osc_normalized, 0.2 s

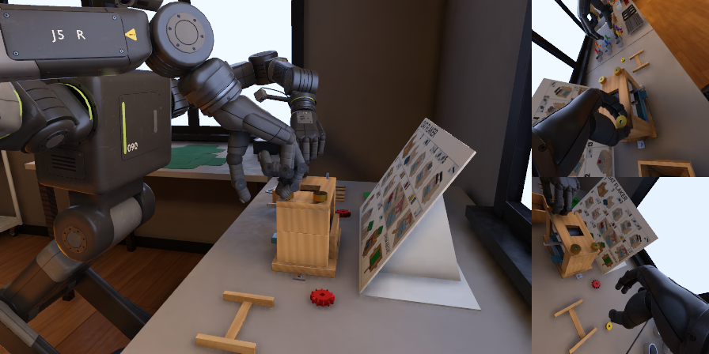R 447 -245 221, 0 0 -100, 85 53 0, 40, tips 15 19 124, 24 74 125, 6 74 125, -10 40 66, -21 39 59. L 443 84 163, 0 1 -100, -27 96 0, 17, tips 17 -31 125, 24 -63 125, 6 -63 125, -10 -42 56, -22 -41 51. Base. Camera 573 -701 377, -25 93 -28, 97 25 -2

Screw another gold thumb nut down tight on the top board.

[0.000, 0.000, 0.000, 0.000, 0.000, 0.000, 0.17, 0.000, 0.000, 0.000, 0.000, 0.000, 0.000, 0.000, 0.000, 0.000, 0.000, 0.000, 0.000, 0.000, 0.000, 0.000, 0.001, 0.002, 0.000, 0.005, -0.007, -0.306, 0.96, 0.000, 0.000, 0.000, 0.000, 0.000, 0.000, 0.000, 0.000, 0.000, 0.000, 0.000, 0.000, 0.000, 0.000, 0.000, 0.000, 0.000, 0.000]
